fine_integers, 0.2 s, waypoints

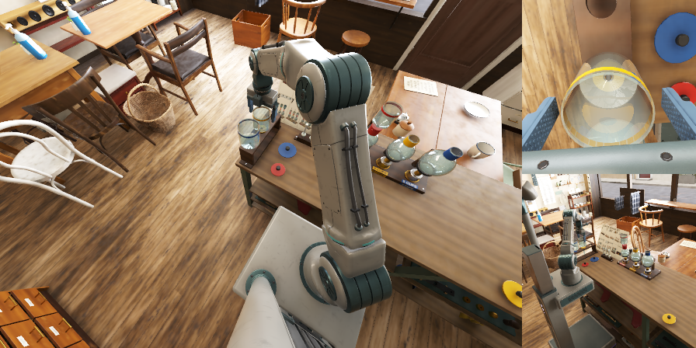R 467 473 969, 1 0 -100, 0 -100 0, 101. Base. Camera -23 183 1521, 39 23 -89, 52 -86 0
46717,47309,96875,-31405,-30,-160,10116,0,0,0

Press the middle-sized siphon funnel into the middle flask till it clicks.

46717,47309,94475,-31461,-74,-378,10116,-2,0,1
